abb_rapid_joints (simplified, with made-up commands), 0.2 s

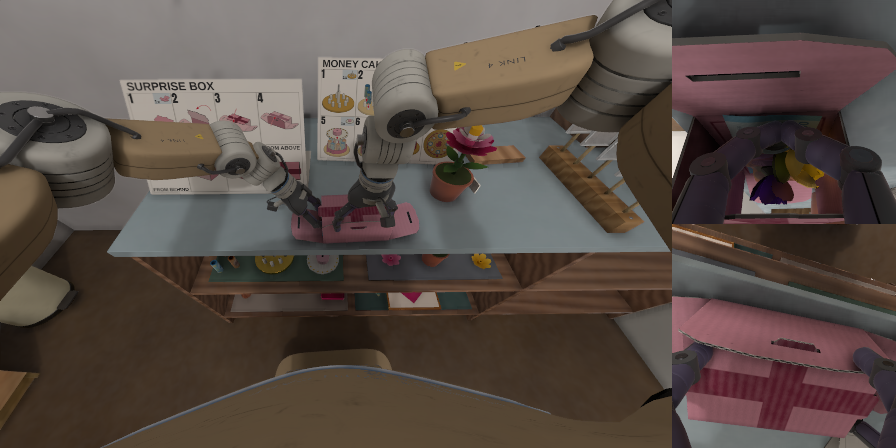R joints 110 6 -110 93 -68 10 77, 418 -87 915, 12 4 -99, -18 98 2, 106, tips 0 -62 146, 0 61 147. L joints 95 6 -124 66 -26 28 -14, 484 4 848, 1 -55 -83, 100 1 0, 0, tips 0 4 145, 0 -6 146. Torso joints 475. Base. Head -3 53. Camera 98 -4 1336, 60 -4 -80, -6 -100 0
T_ROB_R: MoveAbsJ [109.9,5.6,-110.4,92.6,-68.0,10.4,76.8], v10, fine, tool0;
T_ROB_R: g_MoveTo 106.1;
T_ROB_R: Set_thumb [0.0,-61.9,145.9];
T_ROB_R: Set_index [0.0,60.8,146.7];
T_ROB_L: MoveAbsJ [95.0,6.3,-124.1,65.7,-25.8,27.9,-13.7], v10, fine, tool0;
T_ROB_L: g_MoveTo 0.0;
T_ROB_L: Set_thumb [0.0,3.8,144.6];
T_ROB_L: Set_index [0.0,-5.9,145.6];
Set_torso [475.1];
Set_base [0.0,0.0,0.0];
Set_head [-3.3,52.6];

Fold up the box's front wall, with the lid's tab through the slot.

T_ROB_R: MoveAbsJ [112.2,7.9,-109.0,94.7,-68.9,12.1,75.3], v100, fine, tool0;
T_ROB_R: g_MoveTo 105.9;
T_ROB_R: Set_thumb [0.0,-60.9,146.3];
T_ROB_R: Set_index [0.0,61.2,145.9];
T_ROB_L: MoveAbsJ [97.5,8.7,-123.6,69.4,-27.3,27.8,-13.4], v80, fine, tool0;
T_ROB_L: Set_thumb [0.0,-15.6,132.9];
T_ROB_L: Set_index [0.0,24.5,125.6];
Set_base [-0.1,-0.2,0.0];
